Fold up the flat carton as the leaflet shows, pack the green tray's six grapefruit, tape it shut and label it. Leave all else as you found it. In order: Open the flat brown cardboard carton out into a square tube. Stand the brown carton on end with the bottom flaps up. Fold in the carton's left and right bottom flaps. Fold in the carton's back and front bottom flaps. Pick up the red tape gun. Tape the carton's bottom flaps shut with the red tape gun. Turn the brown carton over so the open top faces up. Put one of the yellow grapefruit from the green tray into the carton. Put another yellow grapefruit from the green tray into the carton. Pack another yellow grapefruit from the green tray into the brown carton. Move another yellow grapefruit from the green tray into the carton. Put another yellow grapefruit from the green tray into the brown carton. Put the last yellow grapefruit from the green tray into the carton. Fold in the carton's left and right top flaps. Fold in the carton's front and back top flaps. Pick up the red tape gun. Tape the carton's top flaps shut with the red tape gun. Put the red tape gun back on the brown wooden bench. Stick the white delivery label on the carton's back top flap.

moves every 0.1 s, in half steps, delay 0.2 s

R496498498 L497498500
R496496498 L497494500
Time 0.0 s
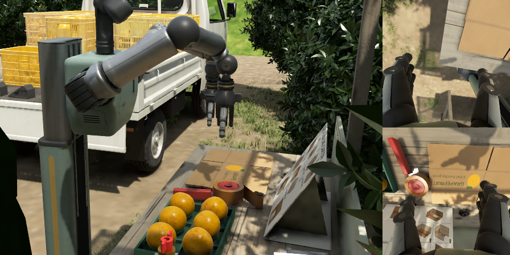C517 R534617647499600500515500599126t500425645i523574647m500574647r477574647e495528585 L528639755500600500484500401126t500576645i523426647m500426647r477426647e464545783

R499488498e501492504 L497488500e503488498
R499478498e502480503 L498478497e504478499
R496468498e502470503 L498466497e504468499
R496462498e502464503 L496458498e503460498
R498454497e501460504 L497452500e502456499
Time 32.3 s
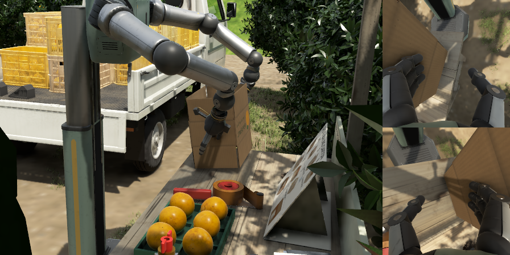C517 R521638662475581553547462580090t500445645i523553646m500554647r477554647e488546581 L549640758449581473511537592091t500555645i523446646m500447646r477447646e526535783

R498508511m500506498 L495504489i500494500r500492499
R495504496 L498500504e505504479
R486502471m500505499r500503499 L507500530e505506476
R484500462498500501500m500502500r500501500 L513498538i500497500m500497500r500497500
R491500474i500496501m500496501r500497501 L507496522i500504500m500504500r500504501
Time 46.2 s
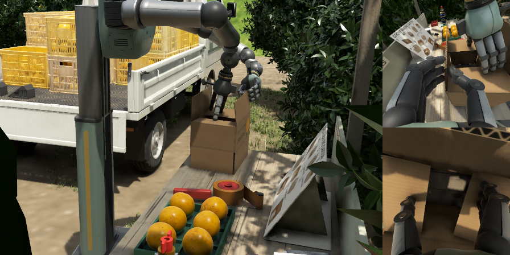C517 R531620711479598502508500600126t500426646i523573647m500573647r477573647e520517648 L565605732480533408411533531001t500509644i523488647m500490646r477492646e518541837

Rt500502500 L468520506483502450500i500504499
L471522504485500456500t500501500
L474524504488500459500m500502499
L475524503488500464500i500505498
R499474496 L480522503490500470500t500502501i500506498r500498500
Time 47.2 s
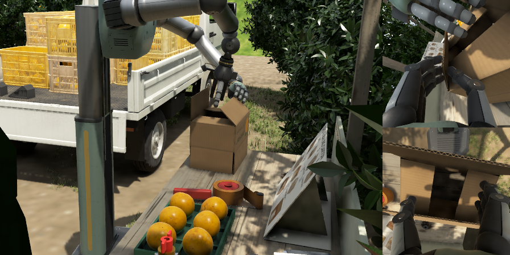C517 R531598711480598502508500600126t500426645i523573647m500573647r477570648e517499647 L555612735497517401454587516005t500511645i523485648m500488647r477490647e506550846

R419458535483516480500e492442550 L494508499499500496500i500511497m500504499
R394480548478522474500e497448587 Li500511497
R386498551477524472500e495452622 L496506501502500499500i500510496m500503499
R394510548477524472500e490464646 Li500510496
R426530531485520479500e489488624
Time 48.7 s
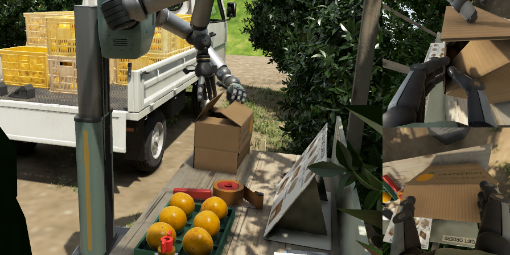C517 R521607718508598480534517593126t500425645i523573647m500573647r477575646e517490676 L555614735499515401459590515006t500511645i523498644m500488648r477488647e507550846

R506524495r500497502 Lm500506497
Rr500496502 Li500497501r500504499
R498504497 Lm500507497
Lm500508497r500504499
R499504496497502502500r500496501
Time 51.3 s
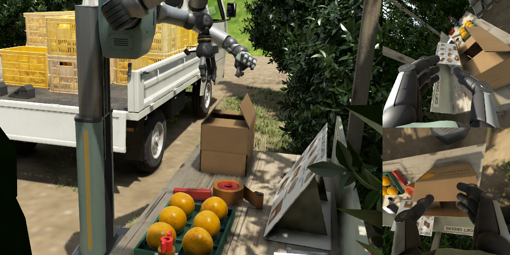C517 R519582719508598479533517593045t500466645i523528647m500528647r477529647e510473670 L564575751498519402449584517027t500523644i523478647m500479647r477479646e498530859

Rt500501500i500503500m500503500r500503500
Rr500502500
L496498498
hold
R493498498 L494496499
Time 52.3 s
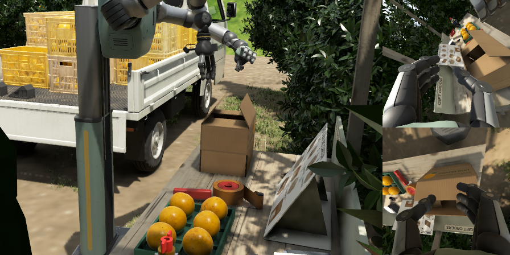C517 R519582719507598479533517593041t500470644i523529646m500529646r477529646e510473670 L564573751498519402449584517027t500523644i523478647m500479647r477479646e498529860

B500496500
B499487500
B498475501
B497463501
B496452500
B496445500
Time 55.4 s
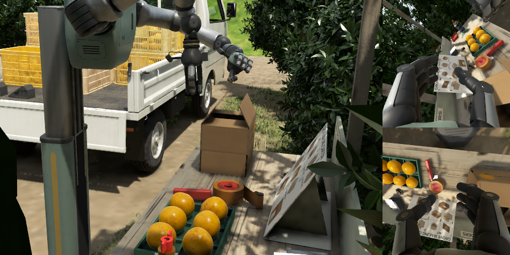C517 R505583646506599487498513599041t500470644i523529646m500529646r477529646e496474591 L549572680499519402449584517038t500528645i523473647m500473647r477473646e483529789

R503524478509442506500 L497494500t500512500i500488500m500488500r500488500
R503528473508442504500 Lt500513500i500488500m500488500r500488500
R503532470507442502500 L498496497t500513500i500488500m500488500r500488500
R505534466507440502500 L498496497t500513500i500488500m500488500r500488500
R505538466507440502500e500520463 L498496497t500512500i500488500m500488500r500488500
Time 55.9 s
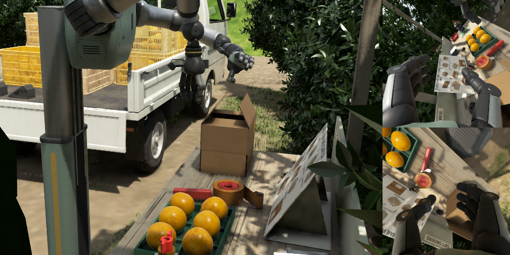C517 R506590641504600497445505583041t500470644i523529646m500529646r477529646e496477580 L549571680499519402449584517072t500545645i523456647m500456647r477456647e483529789

R506542464507440500500e500520466 L496494498t500509500
R504544462506440498500e501524467
R504548462505440496500e502532466 L499496498
R506550461504440495500e504550455 L498496497
R508552460504440495500e503564446 L498494497
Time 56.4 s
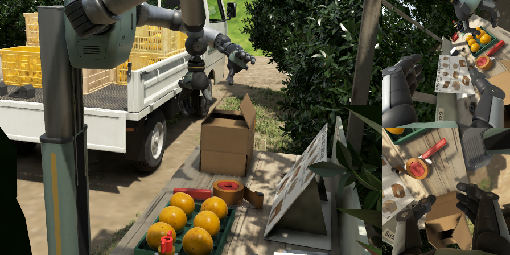C517 R508602632502600505408500540041t500470644i523529646m500529646r477529646e496483570 L549571680499519402449584517098t500558645i523442647m500442647r477442647e483529789

R508552460502442496500e500580443
R506554461501440494500e495588439 L498496497
R506554461501438494500e492580451
R507554462498440494500e489568458 L496494498
R506554464498440494500e489554468
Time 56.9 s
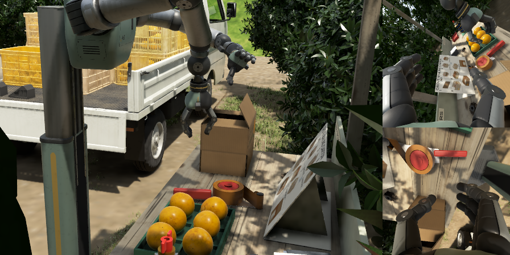C517 R511617621502600509401504485041t500470644i523529646m500529646r477529646e495504555 L550570680499519402449584517099t500559645i523442647m500442647r477442647e483529789

R504552468498440494500e488554474 L499496498
R505550469498440494500e493550483 L499496498
R506552471496440495500e495548489 L498494497e503496498
R504548475495442496500e499540498 Le503502498
R502546479495442496500e497544500 L497496500
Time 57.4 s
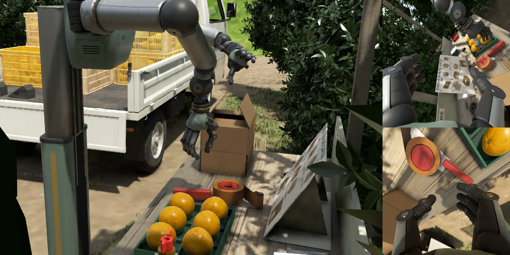C517 R513632612502600508426506434041t500470644i523529646m500529646r477529646e492518548 L550569680499519402449584517099t500559645i523442647m500442647r477442647e483528789

R503544483495440496500e502534506 L497494500
R501542484493440498500
R500536490492440499500e513520521 L498496497
R499532496493444500500e511526522 L499496498
R499518496496468501500e505522514 L497496500
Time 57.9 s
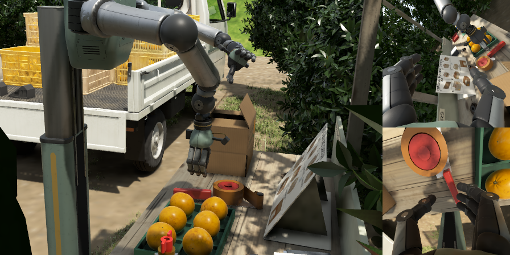C517 R514645607500600503473503404041t500470644i523529646m500529646r477529646e493527551 L550568679499519402449584517099t500559645i523442647m500442647r477442647e483528789

Re502510506
R497498500
hold
hold
hold
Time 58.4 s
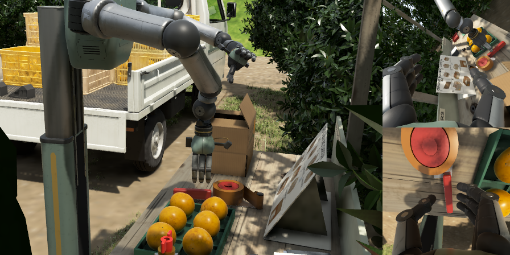C517 R514648607499600500493500400041t500470644i523529646m500529646r477529646e494529552 L550568680499519402449584517099t500559645i523442647m500442647r477442647e483528789

L498500497
R500498500 L499500496
hold
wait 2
R500544493500498500500t500503500i500497500m500497500r500497500
R500584490t500504500i500496500m500496500r500495500
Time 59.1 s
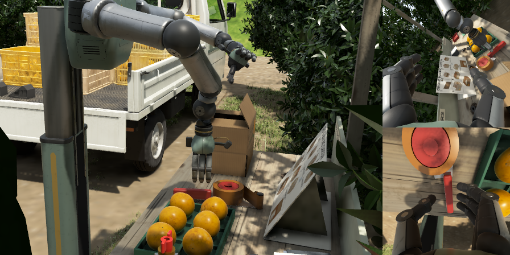C517 R514648607499600500493500400041t500470644i523529646m500529646r477529646e494529552 L550568679499519402449584517099t500559645i523442647m500442647r477442647e483528789

R499576491i500496500m500496500e495558514
R499546496t500504500i500496500m500496500r500496500e490544503
R499520498t500504500i500496500m500496500r500496500e492526499
Rt500504500i500496500m500496500r500496500
R497498500t500504500i500496500m500496500r500496500
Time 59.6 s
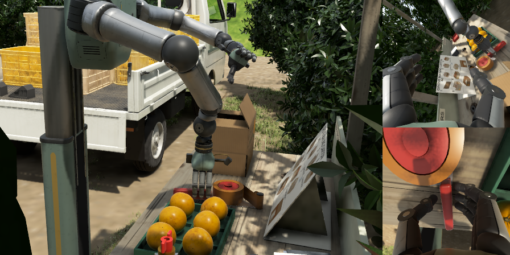C517 R515664606499600500494500400032t500474644i523524646m500524646r477523646e493541555 L550568679499519402449584517099t500559645i523442647m500442647r477442647e483528789

Rt500504500i500496500m500496500r500496500
Rt500504500i500496500m500496500r500496500
Rt500504500i500496500m500496500r500496500
Rt500504500i500496500m500496500r500501500
Rt500499500i500496500m500496500
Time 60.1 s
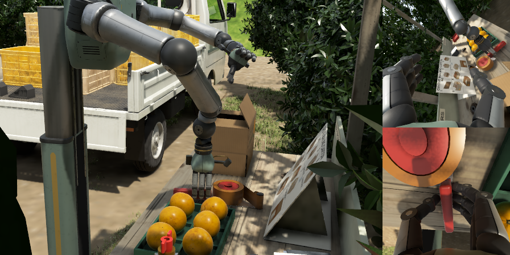C517 R514664606499600500494500400021t500480644i523519646m500518646r477518646e492541555 L550568679499519402449584517099t500559645i523442647m500442647r477442647e483528789

Rt500504499i500499500m500498500r500497500
Rt500514495i500494498m500494498r500491498
Rt500523490i500490496m500490496r500487496
R499498498t500524489i500488495m500488495r500488495
R499488496510500503500t500524489i500487495m500487495r500487495
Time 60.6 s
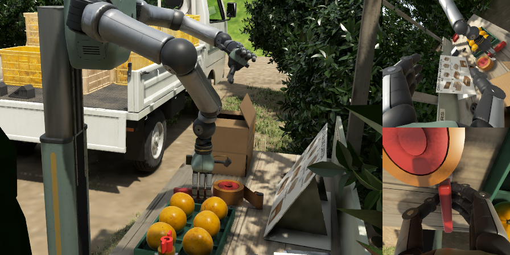C517 R514664606499600500494500400017t500482644i523517646m500516646r477516646e492541555 L550568679499519402449584517099t500559645i523442647m500442647r477442647e483528789

R500476493520500507500
R502470489527500510500
R503464488533500511500
R503462483537500513500
R505460479541500515500
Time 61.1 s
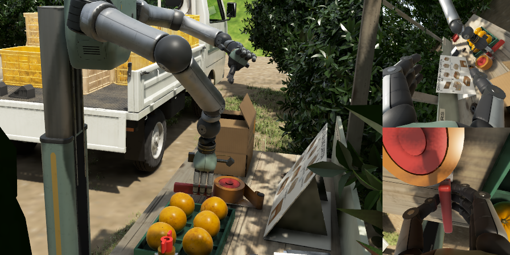C517 R515658604492598519493518402016t500482644i523516646m500516646r477516646e487538545 L550568679499519402449584517099t500559645i523442647m500442647r477442647e483528789

R507460475545500514500
R508464474546500516500
R510468470546500516500
R511470467546500516500
R510472463547500517500
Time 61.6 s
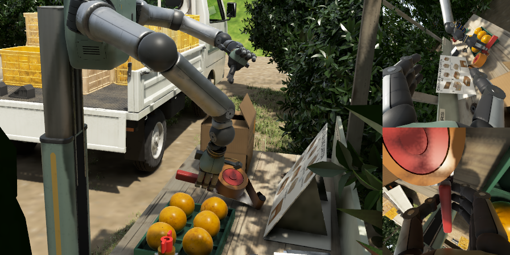C517 R517648598480580556488554417016t500482644i523516646m500516646r477515646e478537536 L550568679499519402449584517099t500559645i523442647m500442647r477442647e483528789

R510470466547500517500
R509452469539500513500
R508430474531498509500
R505414476526498508500
R505414479522500506500i500484494r500490497
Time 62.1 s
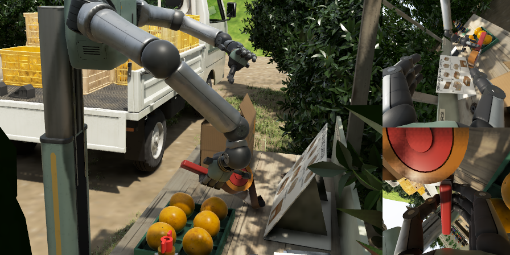C517 R520636590471550581478579443016t500482644i523518647m500516646r477515645e481540540 L550568679499519402449584517099t500559645i523442647m500442647r477442647e483528789

R502444486515500504500
R499480496
hold
R498498501
hold
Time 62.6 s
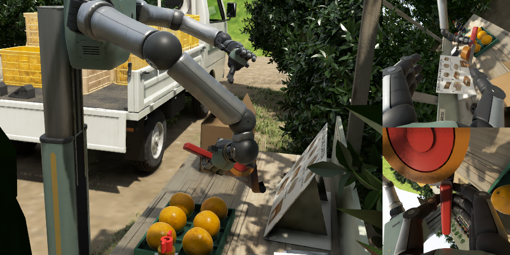C517 R522624587469540586475584452016t500483644i523518647m500516646r477515646e482536540 L550568679499519402449584517099t500559645i523442647m500442647r477442647e483528789

B499503498
B497508494
B494514490
B492521486
B490527482
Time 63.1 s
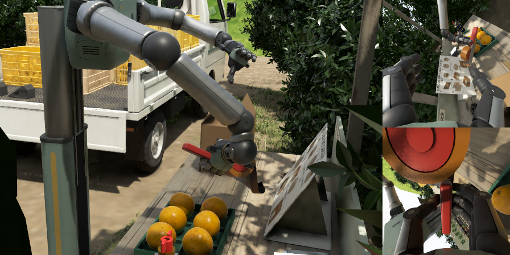C517 R519625587470540587474584452016t500483644i523518647m500516646r477515646e479536542 L550568679497519402449584518099t500559645i523442647m500442647r477442647e484528791

B488532478
B486537475
B484542472
B483546469
R498496504502500496500 B482551466
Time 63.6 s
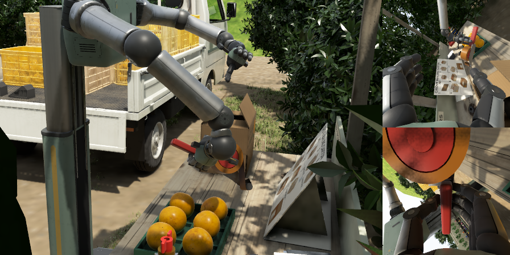C517 R508625598478540589470584455016t500483644i523518647m500516646r477515646e464536556 L546568687488519402451584522099t500559645i523442647m500442647r477442647e491528804

B481555462
B480558460
R500496503i500483493m500486495r500490497 B479561459
B477564457
B477565455
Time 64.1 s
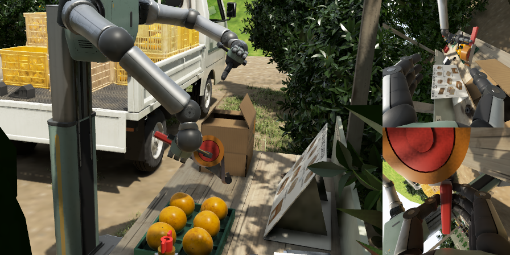C517 R492625617491540591464584460016t500483644i523518647m500516646r477515646e443536581 L543568699474519405455584529099t500559645i523442647m500442647r477442647e505528823

B477566455
B476569454
B476568454
B477567455
B477566455
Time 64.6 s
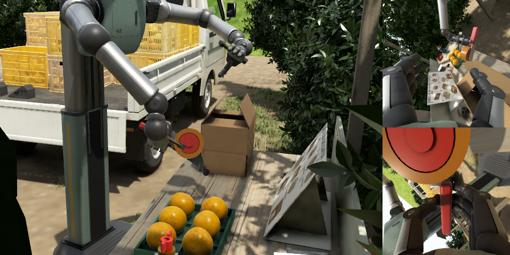C517 R477625642507540591457584467016t500483644i523518647m500516646r477515646e422536616 L541568714458519411461584536099t500559645i523442647m500442647r477442647e525528842

B477566455
B478564456
B478562458
B479558461
B480555463
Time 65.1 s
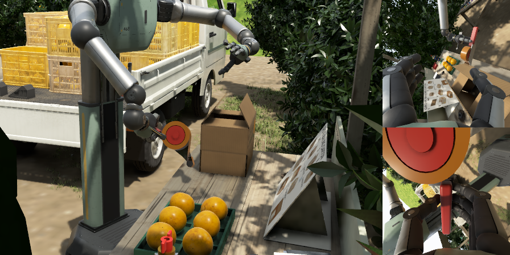C517 R467625669523540589452584474016t500483644i523518647m500516646r477515646e408536652 L542568729444519419467584543099t500559645i523442647m500442647r477442647e548528858

B482550466
B483547468
B485542471
B487537475
B488531478
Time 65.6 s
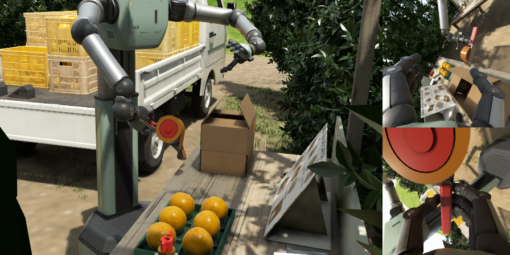C517 R462625690534540585450584481016t500483644i523518647m500516646r477515646e401536681 L544568740434519427473584546099t500559645i523442647m500442647r477442647e567528867

B490526482
B492520486
B494515490
B497509494
hold
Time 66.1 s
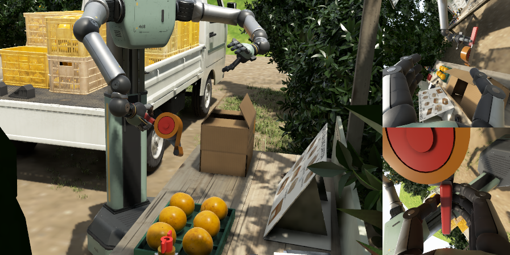C517 R460625701539540583448584484016t500483644i523518647m500516646r477515646e399536695 L546568746429519432476584548099t500559645i523442647m500442647r477442647e577528870

hold
hold
hold
hold
hold
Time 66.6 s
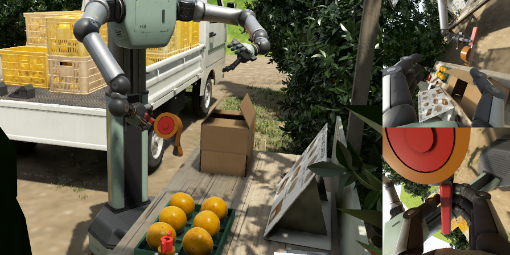C517 R460625701540540583448584484016t500483644i523518647m500516646r477515646e399536696 L546568745429519432476584548099t500559645i523442647m500442647r477442647e577528871

Rt500522489i500482492r500491497
hold
hold
hold
R506468495510522507500 L498498497496512481500t500502500i500498500m500498500r500498500
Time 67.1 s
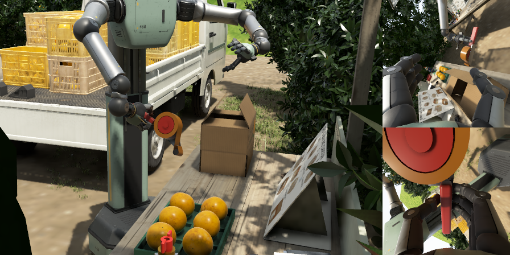C517 R460625701540540583448584484016t500483644i523518647m500516646r477515646e399536696 L546568746429519432476584548099t500559645i523442647m500442647r477442647e577528871

R518436484520546517500 L499500491492522461500t500506500i500495500m500495500r500495500
R534426465523554518500 L499500481490526453500r500495500
R548424450526554516500 L497506472490526453500
R562428440528550512500 L501512464491526454500
R576430432528548512500 L504516458490526453500
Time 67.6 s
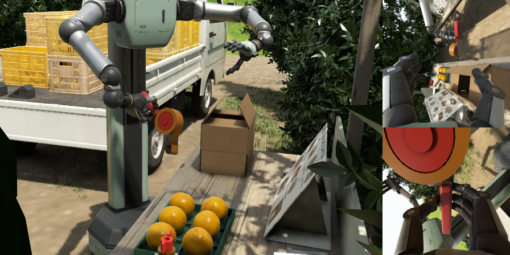C517 R468610694563533571438576520016t500483644i523518646m500516646r477515646e382539699 L546570742427537443513590542109t500565645i523438647m500438647r477438647e579521860

R584436429527546510500 L505518452490526453500
R585442433526544506500 L503520453491526454500
R585446433527542503500 L502522452490526453500
R586448432527540503500 L501524450490524453500e477454411
R589452432526540501500 L501528450491524454500e473454416
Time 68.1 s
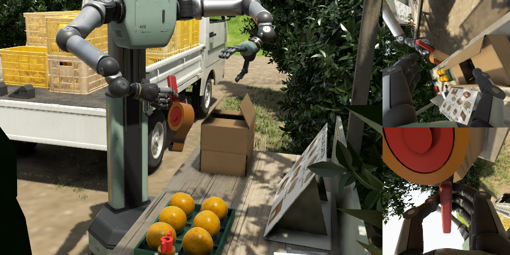C517 R491595673585523547449557564016t500483644i523518646m500516646r477515646e383548701 L548576728436563456559577524110t500565645i523437647m500438647r477437647e578509837

R594456432527542500500 L502530452490526453500
R598460434530546498500 L500532456490526453500
R600464437532548494500 L499532458489524454500
R594474449534550492500 L498532467489524454500
R583482464535550490500 L498532474491526454500
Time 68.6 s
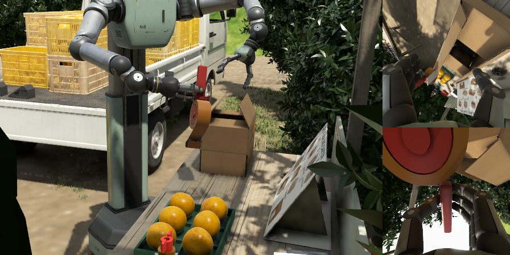C517 R516585653598514515481533592016t500483644i523517646m500516646r477516646e396557703 L549586715459583462590544500110t500565645i523437647m500438647r477437647e569499817

R565496487534550485500 L497534482490526453500
R544506505533546484500e525584561 L497532492489522458500e483502470
R520504510519528489500e517554544 L497518500494514475500e494510485
R507496510506512495500 Le497512490
L500498503499500498500
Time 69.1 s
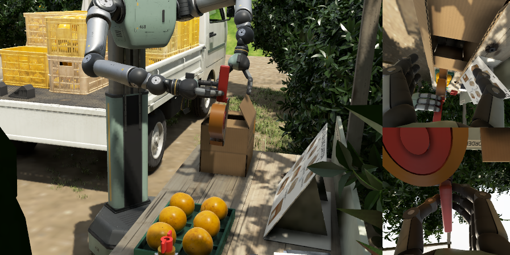C517 R530585647598505479521503598016t500483644i523517646m500516646r477516646e403574715 L549594710483591461597508477110t500565645i523437647m500437647r477437647e564497808

hold
hold
R501496504 L498498504
hold
L499498506
L500498507
